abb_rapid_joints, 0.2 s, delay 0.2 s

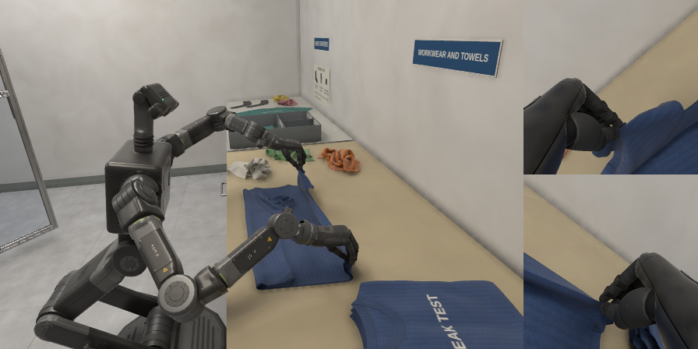R joints 48 53 -24 101 32 -55 32, 650 -374 865, 47 -2 -88, 88 -5 47, 0, tips 15 38 125, 21 51 126, 2 48 125, -12 47 122, -28 49 109. L joints 119 40 -99 109 48 -61 74, 618 102 963, 37 -7 -93, -91 16 -37, 0, tips 12 -41 125, 22 -51 126, 2 -51 125, -13 -47 122, -27 -49 109. Torso joints 165. Base. Camera 349 -1166 1458, 9 92 -37, 99 -12 -6
T_ROB_R: MoveAbsJ [48.0,53.4,-23.6,101.0,32.4,-54.5,31.9], vmax, fine, tool0;
T_ROB_R: g_MoveTo 0.0;
T_ROB_R: Set_thumb [15.1,38.4,124.6];
T_ROB_R: Set_index [20.9,50.7,125.7];
T_ROB_R: Set_middle [2.2,47.6,124.7];
T_ROB_R: Set_ring [-12.5,46.8,121.6];
T_ROB_R: Set_little [-28.0,49.1,109.5];
T_ROB_L: MoveAbsJ [118.7,40.1,-99.1,108.5,48.2,-61.1,73.5], vmax, fine, tool0;
T_ROB_L: g_MoveTo 0.0;
T_ROB_L: Set_thumb [12.0,-40.8,124.7];
T_ROB_L: Set_index [21.6,-50.6,125.7];
T_ROB_L: Set_middle [2.4,-50.9,124.8];
T_ROB_L: Set_ring [-12.6,-47.5,122.0];
T_ROB_L: Set_little [-27.2,-49.0,109.4];
Set_torso [164.8];
Set_base [0.0,0.0,0.0];

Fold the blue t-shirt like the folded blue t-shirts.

T_ROB_R: MoveAbsJ [49.1,52.3,-24.2,99.4,32.2,-54.2,31.2], vmax, fine, tool0;
T_ROB_R: g_MoveTo 0.6;
T_ROB_R: Set_thumb [19.9,74.1,105.7];
T_ROB_R: Set_index [18.8,28.3,114.7];
T_ROB_R: Set_middle [4.7,38.8,119.6];
T_ROB_R: Set_ring [-12.5,47.6,121.7];
T_ROB_R: Set_little [-27.9,49.1,109.5];
T_ROB_L: MoveAbsJ [118.7,40.1,-99.1,108.5,48.2,-61.0,73.5], vmax, fine, tool0;
T_ROB_L: Set_thumb [19.6,-77.0,105.6];
T_ROB_L: Set_index [18.9,-29.3,115.6];
T_ROB_L: Set_middle [5.2,-41.5,119.8];
T_ROB_L: Set_ring [-12.6,-47.4,122.0];
T_ROB_L: Set_little [-27.1,-49.5,109.4];
Set_base [-7.5,0.0,0.1];
